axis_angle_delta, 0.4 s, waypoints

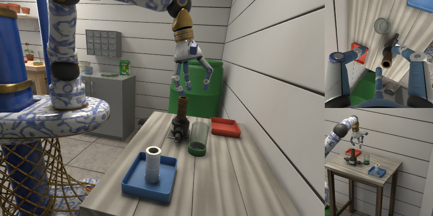R 539 -268 1038, 25 -13 -96, -79 54 -28, 68, tips 0 -42 146, 36 21 146, -37 21 146. Camera 348 -800 1150, 17 93 -32, 99 -15 7

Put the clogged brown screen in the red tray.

position: -1.1 4.8 0.0; rotation: -0.51 -0.60 0.62 13.8; gripper: 6.8; thumb: 0.0 0.1 0.0; index: -0.1 0.0 0.0; middle: 0.1 0.0 0.0
